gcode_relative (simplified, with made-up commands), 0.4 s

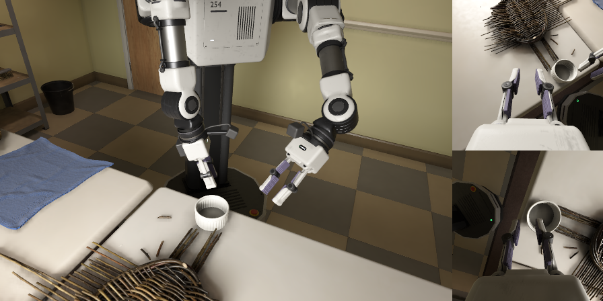R 546 -203 109, 12 30 -95, 93 -37 0, 30. L 715 -118 180, 17 -72 -67, -97 -23 0, 30. Camera 1154 -412 628, -77 31 -56, 35 94 4

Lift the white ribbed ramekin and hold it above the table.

T1 G91 G1 X0.3 Y0.7 Z-22.5
T2 G91 G1 X0.2 Y0.0 Z-21.9
